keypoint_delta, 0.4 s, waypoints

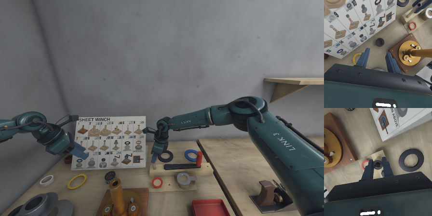R -41 435 445, -27 96 3, 14 0 99, 24. L -338 336 372, 36 87 34, 69 -1 -72, 46. Base. Head -18 19. Camera 542, 0 33 94, 100 0 0

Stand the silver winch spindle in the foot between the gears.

R500478500503501524497500476 L501500499 B499500500
